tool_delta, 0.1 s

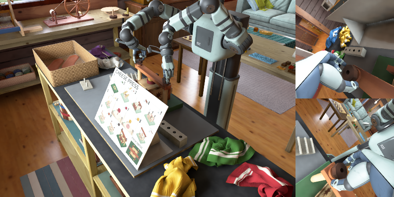R -51 597 1320, 0 100 0, 73 0 68, 31, tips 13 9 104, 13 70 105, 5 37 62, -8 34 55. L 90 596 1089, 0 100 1, -16 -1 99, 32, tips 12 -9 104, 12 -70 105, 5 -37 62, -9 -34 55. Base. Camera 1633, 0 55 84, 100 0 0

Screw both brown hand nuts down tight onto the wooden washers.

R500499500500500501497t500504500i500497500m500500500r500500500 L501499500500500500497t500496500i501504500m500500499r500500499 B500500500
